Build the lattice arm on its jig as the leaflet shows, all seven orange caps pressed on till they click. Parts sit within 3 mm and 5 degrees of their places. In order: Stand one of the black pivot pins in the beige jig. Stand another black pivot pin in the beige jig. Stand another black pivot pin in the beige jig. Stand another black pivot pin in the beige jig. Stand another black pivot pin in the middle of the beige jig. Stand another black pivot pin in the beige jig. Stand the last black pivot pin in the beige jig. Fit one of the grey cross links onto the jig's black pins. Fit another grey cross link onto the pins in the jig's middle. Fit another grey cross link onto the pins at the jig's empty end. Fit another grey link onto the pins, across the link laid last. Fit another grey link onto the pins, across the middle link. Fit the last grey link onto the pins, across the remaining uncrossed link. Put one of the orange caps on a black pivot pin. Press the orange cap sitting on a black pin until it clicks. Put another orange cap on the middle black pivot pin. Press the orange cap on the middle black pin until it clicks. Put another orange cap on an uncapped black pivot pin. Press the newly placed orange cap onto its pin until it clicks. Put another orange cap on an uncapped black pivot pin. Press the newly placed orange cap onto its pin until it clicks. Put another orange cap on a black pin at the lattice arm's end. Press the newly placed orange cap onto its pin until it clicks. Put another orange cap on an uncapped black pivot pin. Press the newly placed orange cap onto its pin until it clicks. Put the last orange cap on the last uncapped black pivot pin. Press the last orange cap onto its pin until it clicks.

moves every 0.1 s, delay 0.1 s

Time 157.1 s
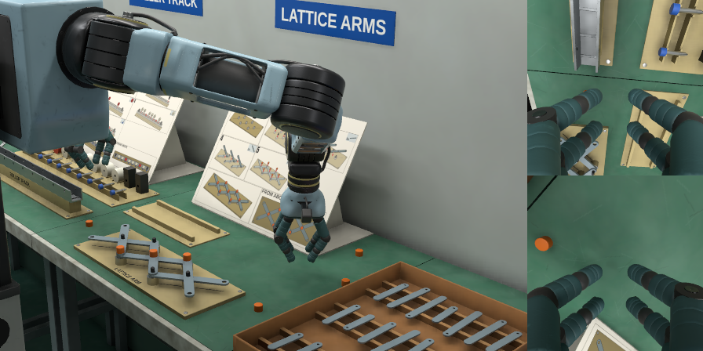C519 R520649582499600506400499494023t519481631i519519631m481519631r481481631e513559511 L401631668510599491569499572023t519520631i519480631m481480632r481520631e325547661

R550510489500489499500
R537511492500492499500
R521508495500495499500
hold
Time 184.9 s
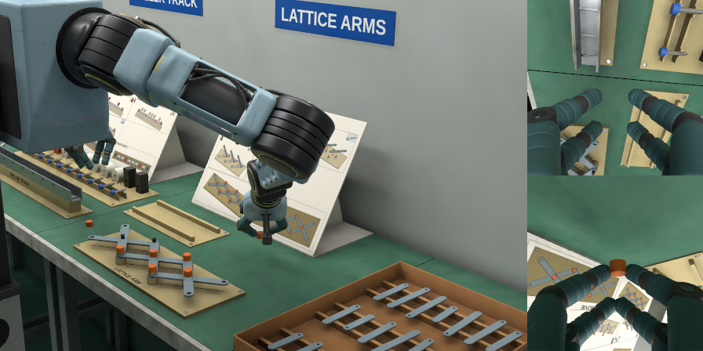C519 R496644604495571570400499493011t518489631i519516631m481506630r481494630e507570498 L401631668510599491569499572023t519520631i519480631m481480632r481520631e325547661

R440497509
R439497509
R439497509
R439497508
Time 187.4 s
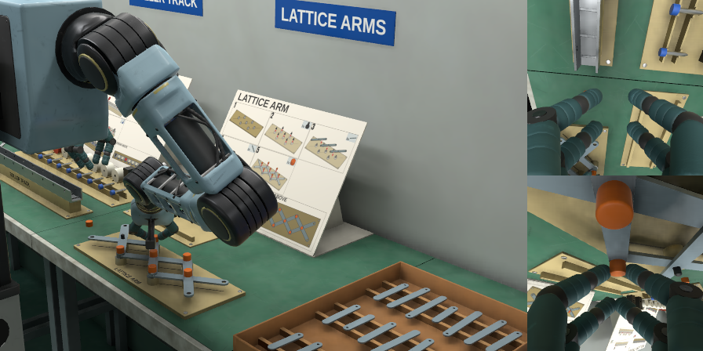C519 R444649611495571571400500493012t518489631i519517632m481507630r481494630e488598508 L400631668510599491569499572023t519520631i519480631m481480632r481520631e326547661

hold
R500500499t500503499i500495499m500497499r500503499
Rt500501500i500499500m500499500r500501500
Rt500498500i500502500m500502500r500498500
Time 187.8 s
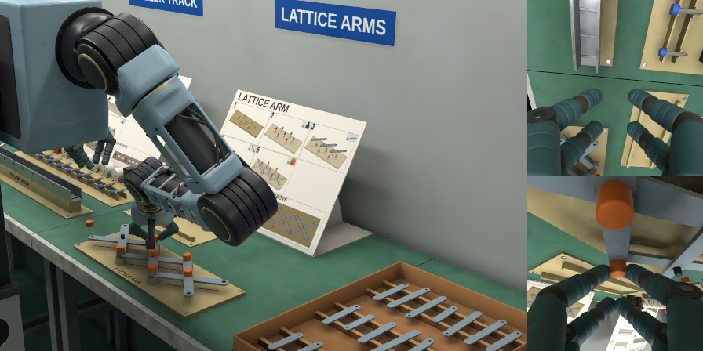C519 R444649611495571571400500493012t518489631i519517632m481507630r481494631e488598508 L400631668510599491569499572023t519520631i519480631m481480632r481520631e326547661

Rt500496500i500503500m500504500r500496500
Rt500493500i500506500m500509500r500491500
R500498499t500495500i500505499r500491500
R499493499i500500499m500507500
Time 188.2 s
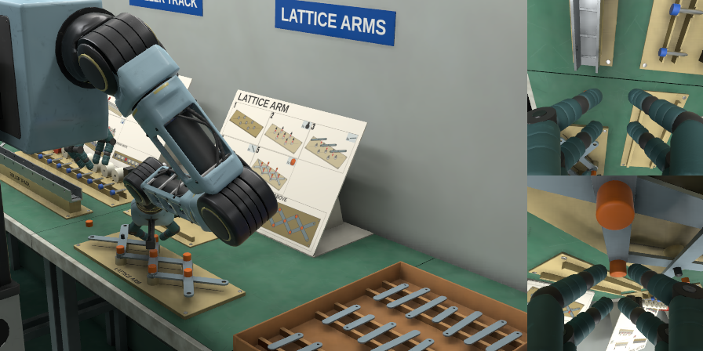C519 R444649611495571571400500493023t518483632i519522632m481514631r481487631e488598509 L400631668510599491569500572023t519520631i519480631m481480632r481520631e326547661

R498490499t500506499i500493499m500496500r500504500
R498491499i500494499m500496500r500504500
R499495499t500506500i500495500
Rt500505500i500495500m500496500r500504500
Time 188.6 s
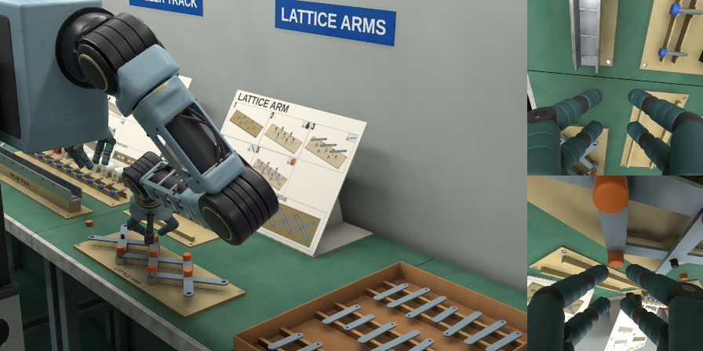C519 R443646611495571571400500493013t518488631i519517631m481512631r481488631e489598509 L400631668510599491569499572023t519520631i519480631m481480632r481520631e326547661

Rt500504500m500496500r500504500
R500499499t500505500i500495500m500496500r500504500
Rt500505500i500495500m500496500r500504500
R500502499t500504500i500495500m500496500r500504500
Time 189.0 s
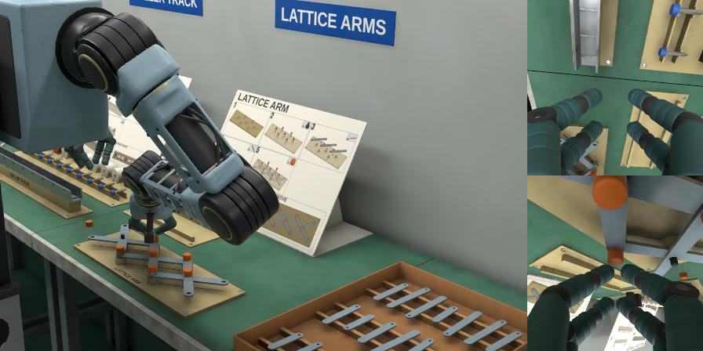C519 R443646611495571571400500493002t518493631i519512631m481508631r481492631e489598509 L400631668510599491569499572023t519520631i519480631m481480632r481520631e326547661

R499504499i500495500m500496500r500504500
R499505498i500495500r500503500
R500505498i500496500m500499500r500501500
R500506498t500504498i500495497m500494497r500506497
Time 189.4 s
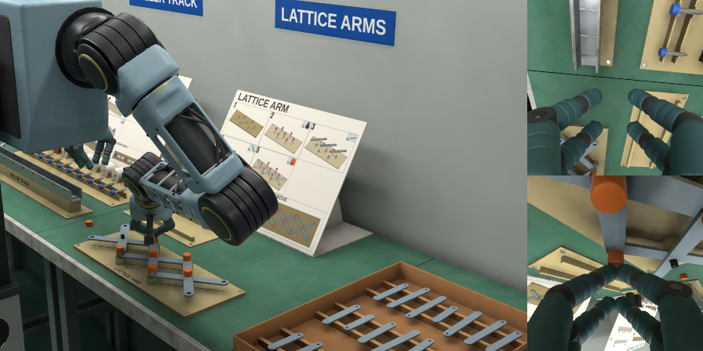C519 R443647611495570571400500493000t518495631i519509632m481507632r481493632e489598509 L400631668510599491569499572023t519520631i519480631m481480632r481520631e326547661

R500506499t501507497i500490495m500489495r500511495
Rt501509496i500487493m500486493r500514493
Ri500487494
R500501499t501503498i500493497m500493496r500507496
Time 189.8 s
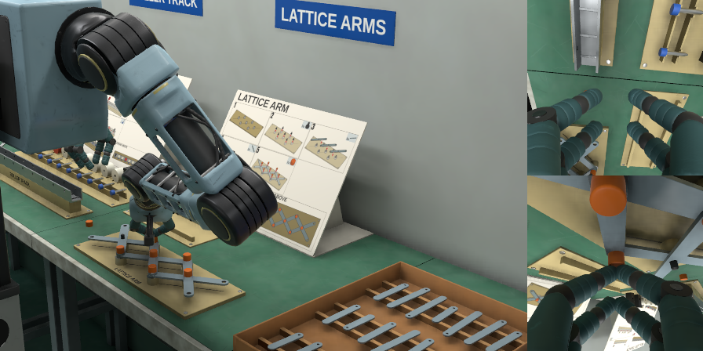C519 R443647611495570571400500493000t518496631i519508631m481506631r481494631e488598509 L400631668510599491569499572023t519520631i519480631m481480632r481520631e326547661

R500498498t501493500i500503499m500505499r500495499
R500497498t501486500i500510500m500512500r500488500
Ri500512501m500513500r500487500
Rt500491501
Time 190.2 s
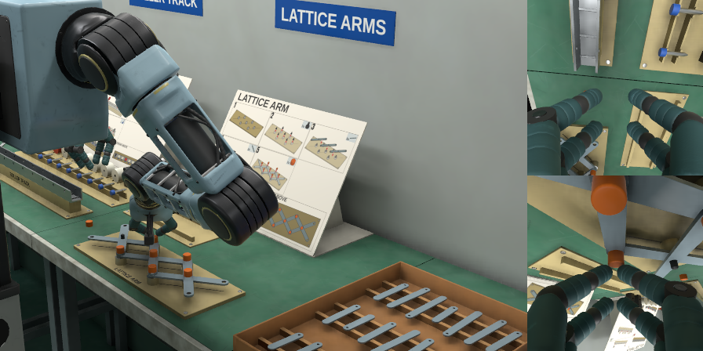C519 R443647611495571570400500493009t518487631i519512630m481512631r481488631e489598509 L401631668510599491569500572023t519520631i519480631m481480632r481520631e326547661

Rr500495500
R500500499i500502500
R501499499t500498500i500502500m500502500r500498500 L500500498t500499500i500501500m500501500r500499500
R504491495499500500500i500501500m500501500 L501504493500497501500
R509483489497500499500r500499500 L502510487500494501500
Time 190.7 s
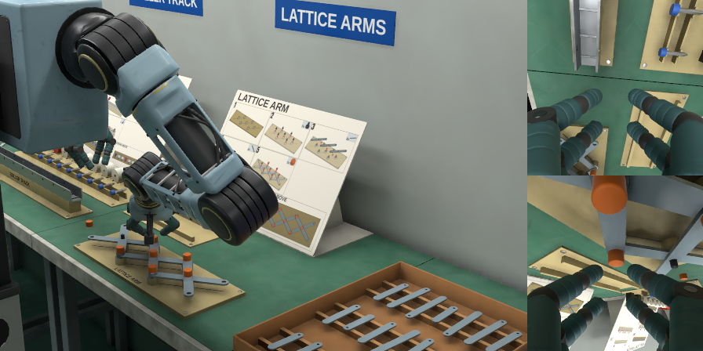C519 R443646611495571571400500493023t518481631i519520631m481520631r481481631e489597508 L401631668510599491569500573023t519519631i519480631m481480632r481520631e326547661

R521482475494500499500 L503517479501489502500
R533486463492500500500 L505523473502486502500
R541490454490500500500 L505527469502483502500
R544492452489500500500 L506528468502482502500
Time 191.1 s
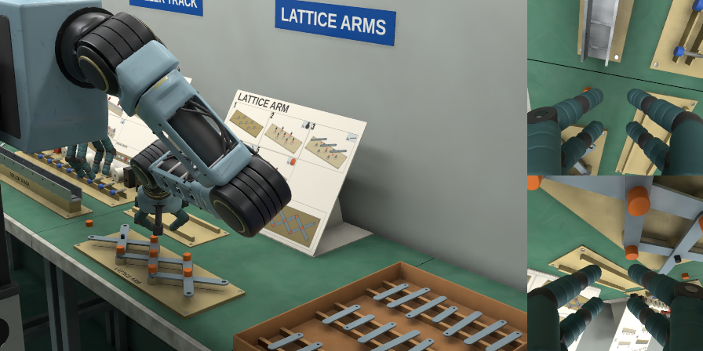C519 R452641601496576565400500493024t518480631i519520631m481520631r481480631e497587500 L402638661509599493558500581021t519519631i519481631m481480632r481519631e330549664

R544493451488500500500 L505529467502482502500e524513512
R544492452488500500500 L505529469501483502500e528512513
R544492452488500499500 L504526475501486501500e526512510
R544492452488500499500 L503521482501490501500e520512507
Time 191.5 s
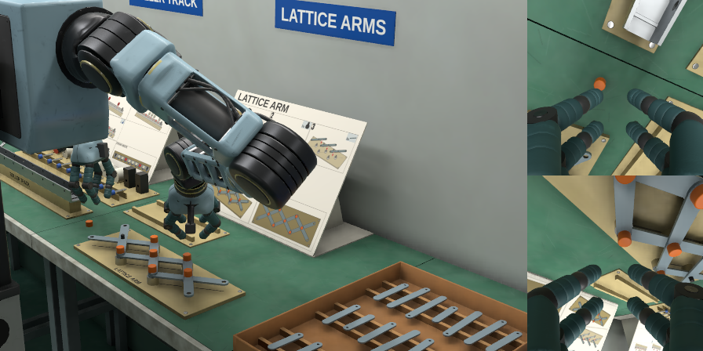C519 R469638585496584554400500493024t518480631i519520631m481520631r481480631e501569486 L405649650507600497539500592021t519519631i519481631m481480632r481519631e339554669

R544493451487500499500 L500513489
R543493451487500500500 L500505495500497500500
R543493451488500500500 L499501499500499500500
R544492452488500500500
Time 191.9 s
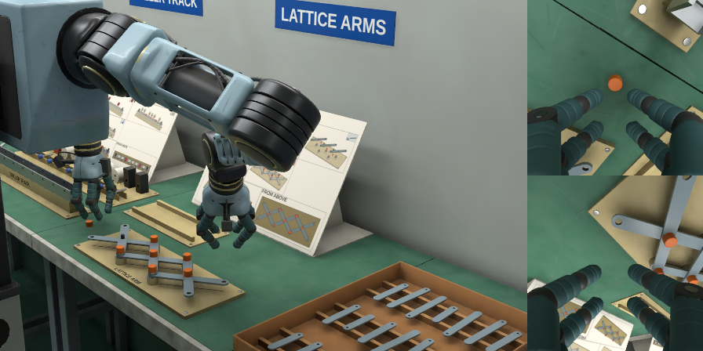C519 R485636568497592540400500493024t518480631i519520631m481520631r481480631e499554475 L405654647507600498532500595021t519519631i519481631m481480632r481519631e342556669

R545492452488500499500
R544493452488500499500
R544493452488500499500
R542493453488500500500
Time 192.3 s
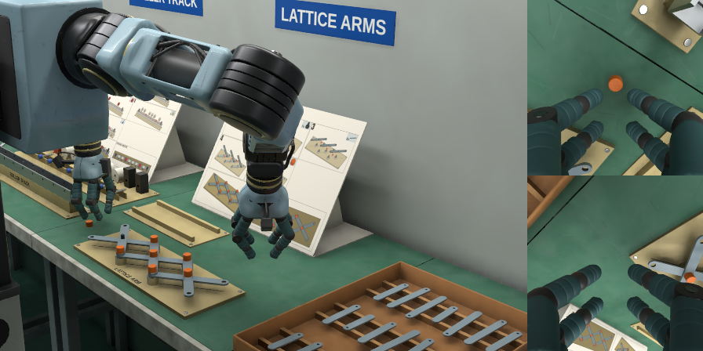C519 R500634553498596528400500493024t518480631i519520631m481520631r481480631e494546469 L405654647506600498532500595021t519519631i519481631m481480632r481519631e342556669

R536494459490500500500
R528495468492500500500
R516497481
R507498491497501499500
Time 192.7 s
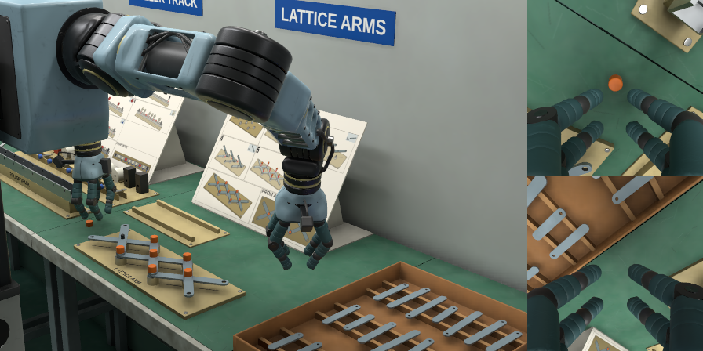C519 R515631537498599516400499493024t518480631i519520631m481520631r481480631e491540466 L405654647506600498532500595021t519519631i519481631m481480632r481519631e342556669

hold
hold
hold
hold
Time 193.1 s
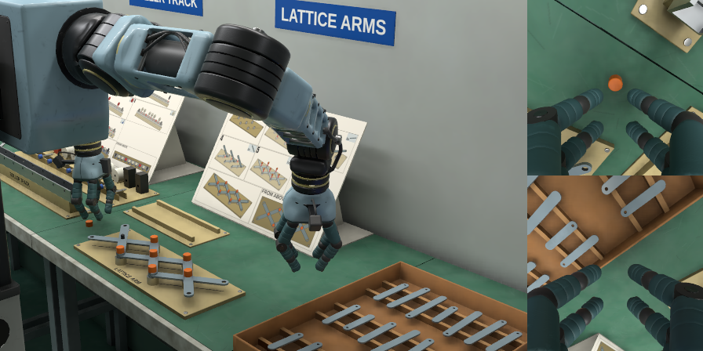C519 R516631536499599514400500494024t518480631i519520631m481520631r481480631e491540466 L405654647506600498532500595021t519519631i519481631m481480632r481519631e342556669

hold
hold
R498499501 L499500500
hold
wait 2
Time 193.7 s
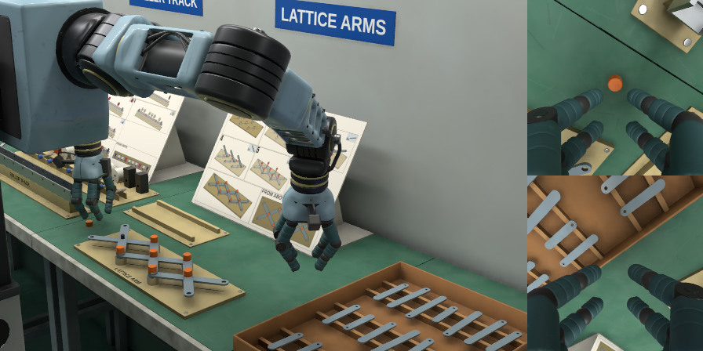C519 R516631537499599514400500494024t518480631i519520631m481520631r481480631e491540466 L405654647506600498532500595021t519519631i519481631m481480632r481519631e342556669

L499506500
L498512500
L499516499
L499515499
L499510499
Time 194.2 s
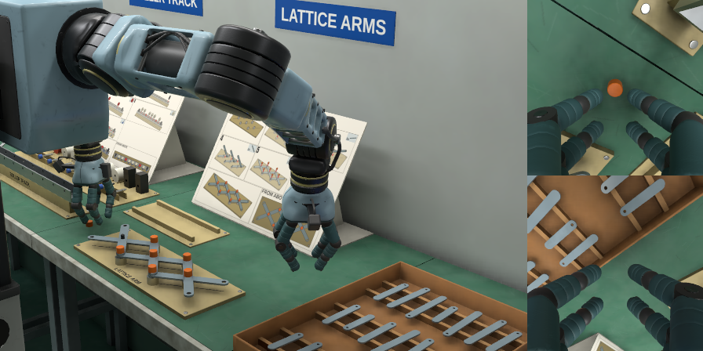C519 R516631537499599514400500494024t518480631i519520631m481520631r481480631e491540466 L405658647506600498532500595021t519519631i519481631m481480632r481519631e344558670

R499500499
hold
Lt500495500i500505500m500506500r500495500
hold
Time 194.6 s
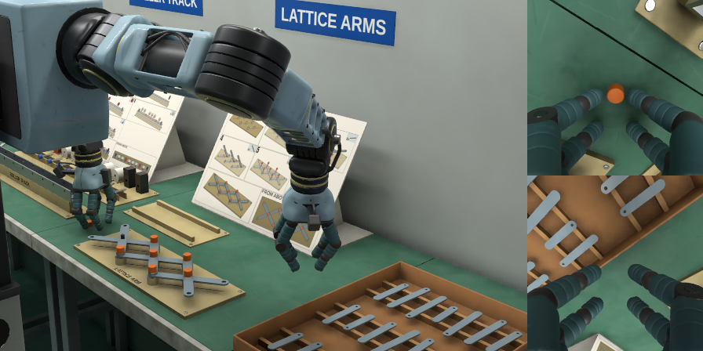C519 R516631536499599514400500494024t518480631i519520631m481520631r481480631e491540466 L405660647506600498532500595021t519519631i519481631m481481632r481519631e345559670

Lt500495500i500505500m500506500r500495500
Lt500495500i500506500m500507500r500495500
Lt500499500i500501500m500506500r500495500
Lm500506500r500495500
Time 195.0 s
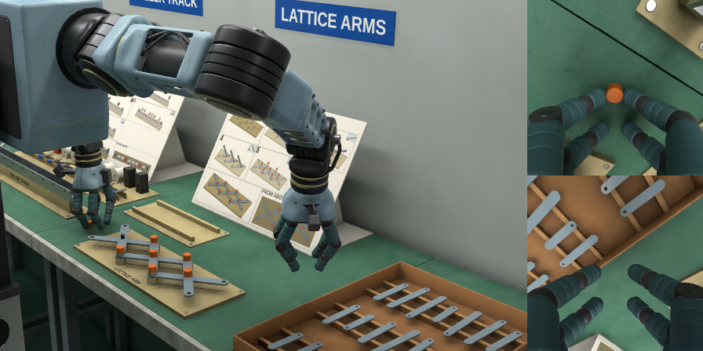C519 R516631536499599514400500494024t518480631i519520631m481520631r481480631e491540466 L405660646506600498532500595013t519514632i519485632m481489632r481512631e345559670

L499501501m500507499r500495500
Lr500495500
Lr500495500
Lt500496499i500506498m500504498r500496498
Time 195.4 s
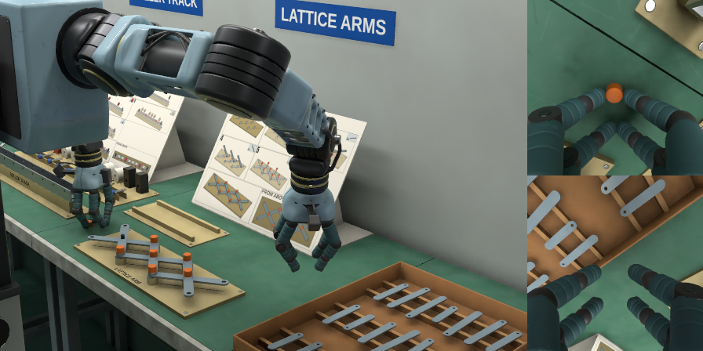C519 R516631536499599514400500494024t518480631i519520631m481520631r481480631e491540466 L405660647506600498532500595014t519514631i519484632m481494631r481508632e345559670

Lt500493498i500511496m500508496r500492496
Lt500490496i500516494m500513493r500488493
L499499500
L499491499r500488494
L501481497m500512494
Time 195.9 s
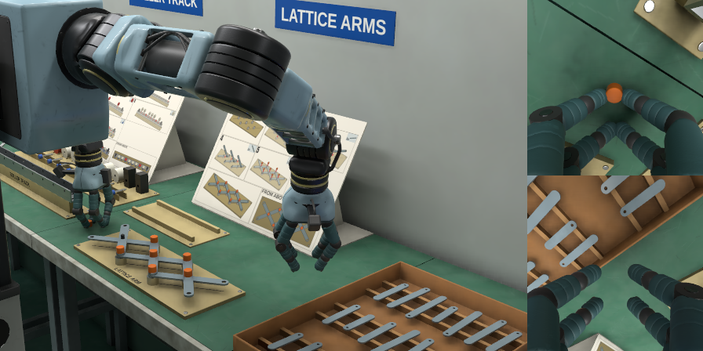C519 R516631536499599514400500494024t518480631i519520631m481520631r481480631e491540466 L405660647506600498532500595010t519512631i519486631m481495630r481507630e345559670

L509476486500499500500
L518477473500497500500
L525482461500496500500
L529487455500496500500t500493497i500513495m500510495r500490495e543514507
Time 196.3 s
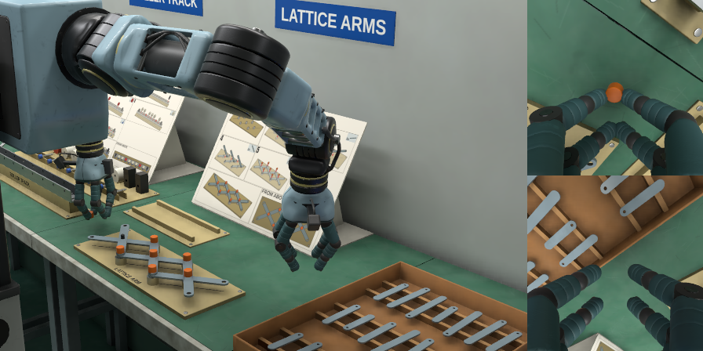C519 R516631536499599514400500494024t518480631i519520631m481520631r481480631e491540466 L409652641506600498530500595010t519512631i519486631m481495630r481507630e348559671

L530489453500495500500t500494498i500511496m500509496r500492496e551517504
L530490453500495500500i500513495m500510495r500490495e553519500
L530491453499495499500t500492498i500514495m500512495r500489495e553520495
L528492455499496499500t500492497i500515494m500512494r500488494
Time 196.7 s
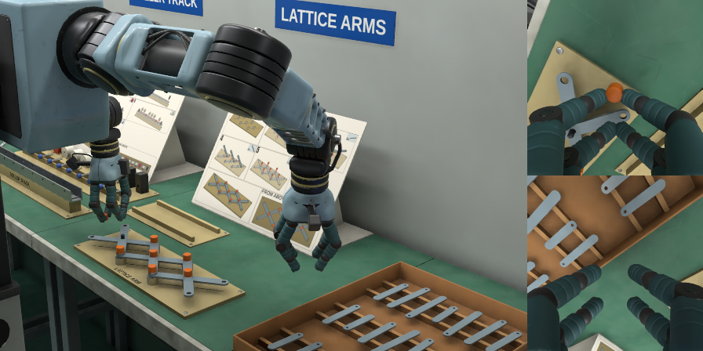C519 R516631536499599514400500494024t518480631i519520631m481520631r481480631e491540466 L420648627506600499525500597010t519512631i519486631m481495630r481507630e362564673

L524496462499496499500
L517500471t500494497i500510496m500508496r500492496
L510501484t500497499i500507498m500505498r500495498
hold
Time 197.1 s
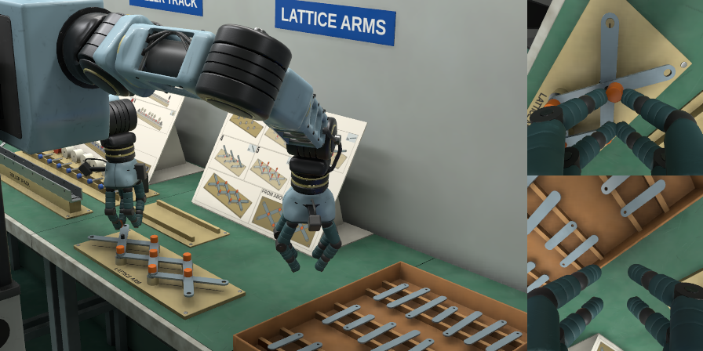C519 R516631536499599514400500494024t518480631i519520631m481520631r481480631e491540466 L430647613507600499520500598010t519512631i519486631m481496630r481507630e378571670

hold
hold
hold
L499500500
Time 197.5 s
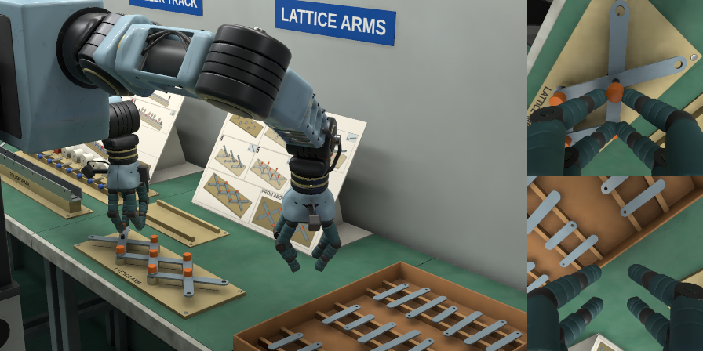C519 R516631536499599514400500494024t518480631i519520631m481520631r481480631e491540466 L431647611507600498520500598011t519513631i519486632m481495631r481508631e380572669

L499502500
L499505499
L500506499
L500507499
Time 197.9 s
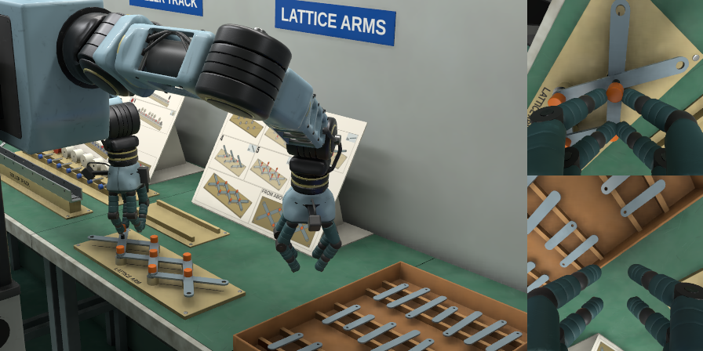C519 R516631536499599514400500494024t518480631i519520631m481520631r481480631e491540466 L431648611507600498520500598011t519513631i519486632m481495631r481508631e380572669

L499507500
L499507500
L498506500
L498504500
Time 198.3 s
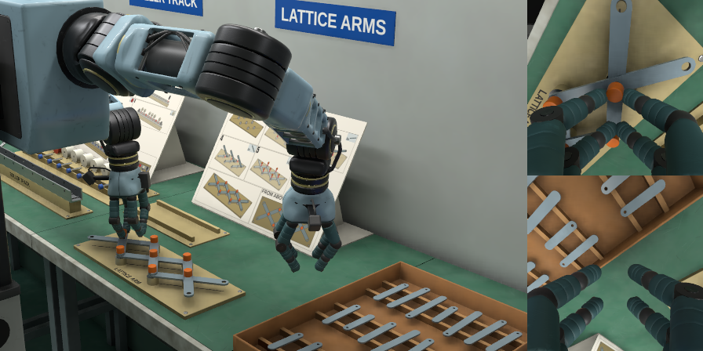C519 R516631536499599514400500494024t518480631i519520631m481520631r481480631e491540466 L431651611507600498520500598011t519513631i519486632m481495631r481508631e380574668

hold
hold
hold
L499501500t500497499i500504498m500503499r500497499
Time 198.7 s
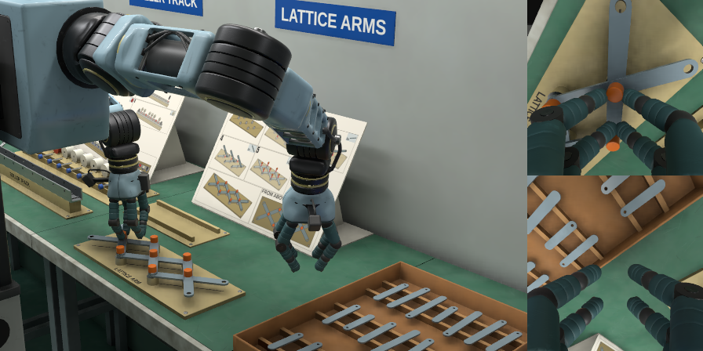C519 R516631536499599514400500494024t518480631i519520631m481520631r481480631e491540466 L431651611507600498520500598011t519513631i519486632m481495631r481508631e380574668

Lt500499500i500501500m500501500r500499500
Lt500502500i500498500m500498500r500502500
Lt500504500i500496500m500496500r500504500
L499499500t500506500i500494500m500491500r500508500
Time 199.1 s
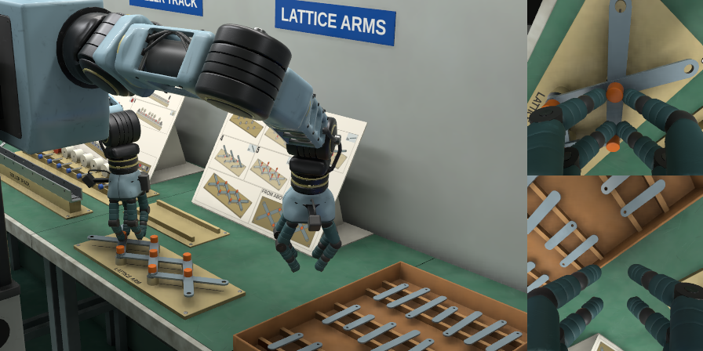C519 R516631536499599514400500494024t518480631i519520631m481520631r481480631e491540466 L431652611507600498520500598014t519514631i519484632m481494631r481509631e380574668

L499498501t500505500i500496500m500489500r500508500
L498494501t500501500i500500499
L497491501t500494500i500507500m500505500r500495500
L497492501t500494500i500506500m500505500r500495500
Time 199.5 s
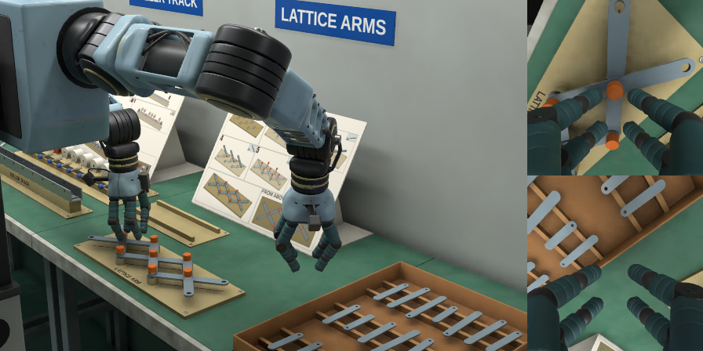C519 R516631536499599514400500494024t518480631i519520631m481520631r481480631e491540466 L431650611507600498520500598019t519518631i519482631m481485631r481516631e380573668

Lt500494500i500506500r500495500
Lt500494500i500506500m500506500r500495500
L499499500t500494500i500506500r500495500
Lt500494500i500506500m500505500r500495500
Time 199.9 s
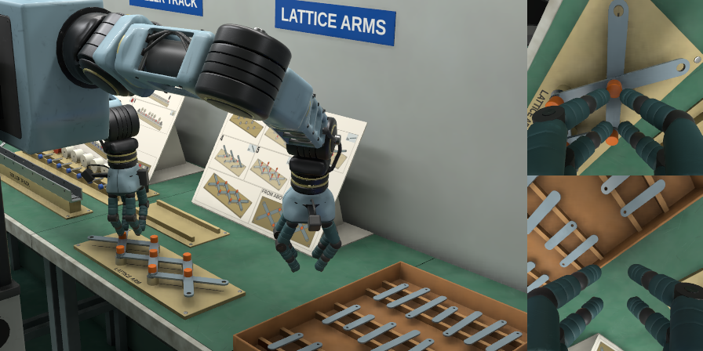C519 R516631536499599514400500494024t518480631i519520631m481520631r481480631e491540466 L431649612507600498520500598004t519510631i519489632m481492631r481509631e380573669

Lt500494500i500506500m500504500r500495500
L499502500t500497499i500504499m500504499r500496499
L499504500t500494497i500509496m500510496r500491496
L498506500t500491495i500514493m500514493r500486493
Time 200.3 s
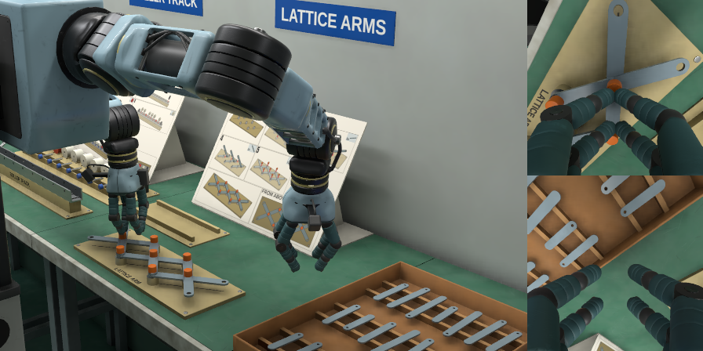C519 R516631536499599514400500494024t518480631i519520631m481520631r481480631e491540466 L431649611507600498520500598000t519506632i519492632m481494632r481507632e380573669

L498507500m500515493r500486493
L498508500m500514493
L499508500500499500500i500515493
hold
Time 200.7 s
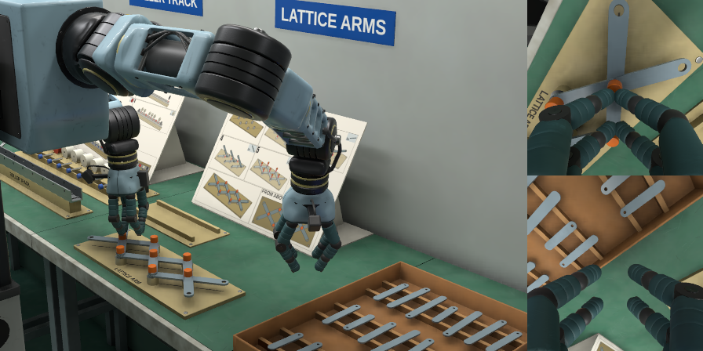C519 R516631536499599514400500494024t518480631i519520631m481520631r481480631e491540466 L431649611506600499520500598000t519507631i519492631m481495631r481506631e380573668

Li500514493
L498504501500500499500t500496498i500508496m500507496r500493496e501499500
L498501501t500505500i500497499m500495499r500504499
L498500500t500512500i500490500m500487500r500512500
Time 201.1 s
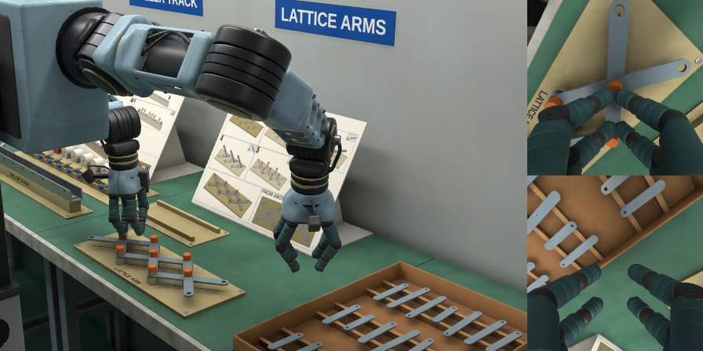C519 R516631536499599514400500494024t518480631i519520631m481520631r481480631e491540466 L431649611506600499520500598000t519507631i519492630m481494631r481507631e381573668

Lt500513500i500488500m500487500r500512500
Li500487501
L499499500t500504500i500494500
Lt500500501i500498500
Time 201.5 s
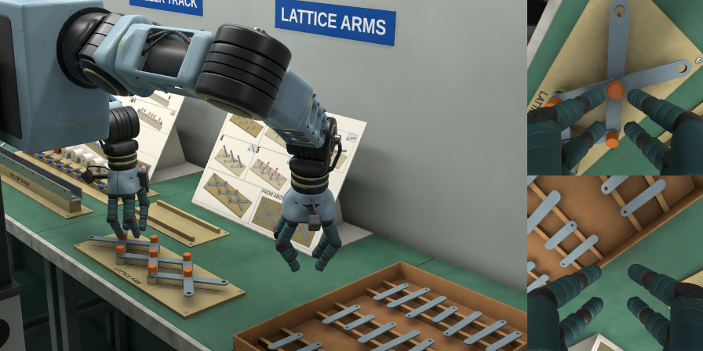C519 R516631536499599514400500494024t518480631i519520631m481520631r481480631e491540466 L431650611507600499520500598022t519520631i519481631m481482631r481518631e380573668

L499498502t500506500i500494500m500492500r500507500
L496491507t500513500i500487500m500485500r500514500
L492483514
L485480528500500499500m500491500
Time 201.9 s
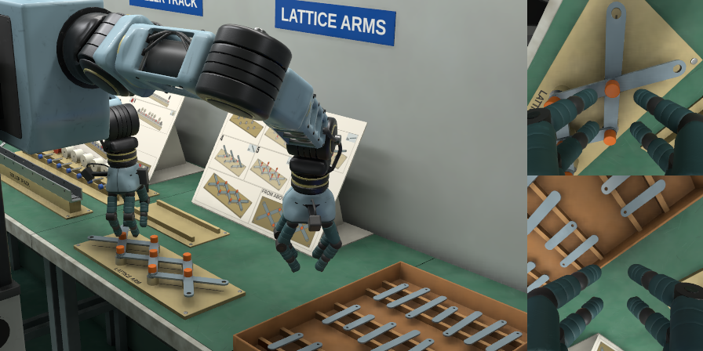C519 R516631536499599514400500494024t518480631i519520631m481520631r481480631e491540466 L430648613507600499519500598038t519528631i519473631m481473631r481526631e379572669

L478481541i500496500
L474483551499500498500r500502500
L472485554
L472487555500500498500
